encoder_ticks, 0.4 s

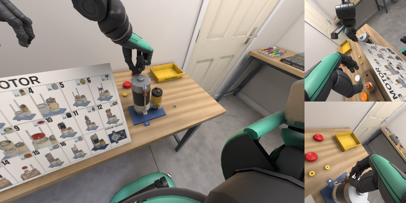R joints 148 22 -124 106 105 -94 129, 466 -121 216, -1 1 -100, 45 -89 -1, 1, tips 16 39 124, 24 55 125, 6 54 124, -10 40 62, -21 39 55. L joints 103 43 -57 79 116 -100 -41, 495 164 327, 1 0 -100, -1 100 0, 36, tips 15 -21 124, 24 -73 125, 6 -72 125, -10 -40 66, -22 -39 59. Torso joints 233. Base. Camera 136 -32 422, 60 -30 -74, -39 -92 5
3736,2298,634,3255,3240,974,3515,1,16,39,124,24,55,125,6,54,124,-10,40,62,-21,39,55,3222,2535,1399,2951,3363,905,1585,36,15,-21,124,24,-73,125,6,-72,125,-10,-40,66,-22,-39,59,233,0,0,2048

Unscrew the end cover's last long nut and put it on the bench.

3698,2572,716,3445,3014,1201,2981,0,16,48,120,23,50,123,6,51,123,-10,41,57,-21,40,52,3222,2535,1399,2951,3363,904,1584,37,15,-21,124,24,-72,125,6,-72,125,-10,-40,66,-21,-39,60,233,0,0,2048
